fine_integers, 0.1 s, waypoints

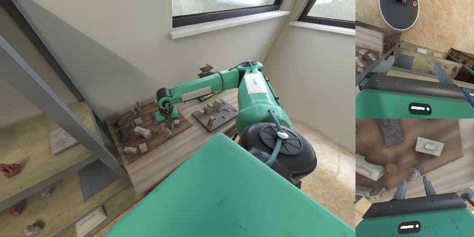R 463 -284 939, 0 0 -100, -38 -93 0, 44. L 316 279 1222, 0 0 -100, 0 100 0, 110. Base. Head -41 48. Camera 113 -52 1478, 50 -44 -75, -66 -75 0
46268,-28429,93899,30811,-6036,-18,4431,31570,27930,122175,25,-31369,-15,11000,0,0,0,-7183,8397

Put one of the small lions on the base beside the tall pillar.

46298,-28349,88946,30806,-6007,-15,4431,31577,27928,122174,20,-31404,-9,11000,17,3,7,-7147,8397
